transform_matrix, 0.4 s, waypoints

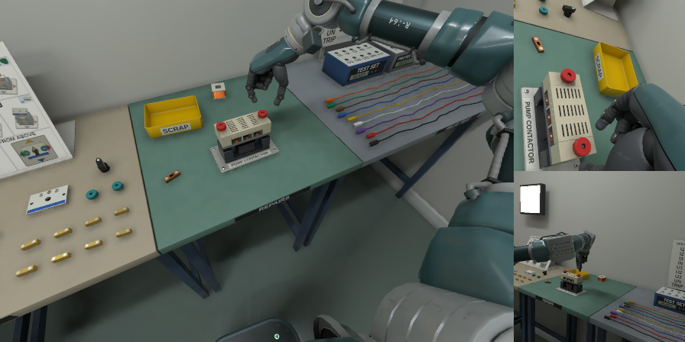R 572 -200 164, -1 1 -100, 51 86 0, 25, tips 15 19 124, 15 75 126, 6 43 74, -10 40 66, -21 39 60. Base. Camera 125 -29 482, 59 -19 -79, -32 -95 0
matrix: -0.862 0.507 -0.007 0.572 0.507 0.862 0.008 -0.200 0.010 0.003 -1.000 0.164; gripper: 0.025; thumb: 0.015 0.019 0.124; index: 0.015 0.075 0.126; middle: 0.006 0.043 0.074; ring: -0.010 0.040 0.066; little: -0.021 0.039 0.060
base: 0.000 0.000 0.000

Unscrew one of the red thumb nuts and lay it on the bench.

matrix: -0.862 0.507 -0.006 0.572 0.507 0.862 0.008 -0.198 0.009 0.004 -1.000 0.162; gripper: 0.017; thumb: 0.015 0.025 0.123; index: 0.015 0.068 0.125; little: -0.020 0.039 0.060
